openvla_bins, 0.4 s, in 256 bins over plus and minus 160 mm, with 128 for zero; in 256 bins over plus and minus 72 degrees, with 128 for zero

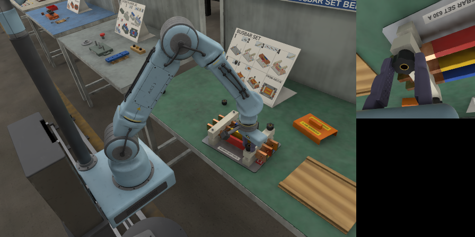R 260 97 970, 12 77 63, -54 -48 69, 29. Camera 824, -12 -77 -63

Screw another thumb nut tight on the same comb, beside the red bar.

137 127 128 138 197 184 0
